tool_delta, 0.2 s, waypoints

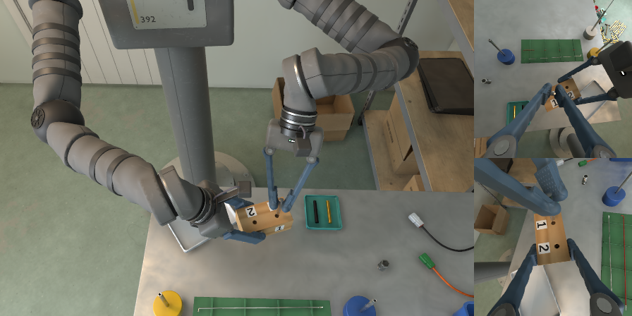R 30 728 325, 58 80 17, 29 -1 -96, 59. L 87 647 331, -13 84 -53, -97 0 24, 7. Camera 819, 0 83 56, 100 0 0

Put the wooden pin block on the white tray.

R501500489502500497486 L499506502500500500493
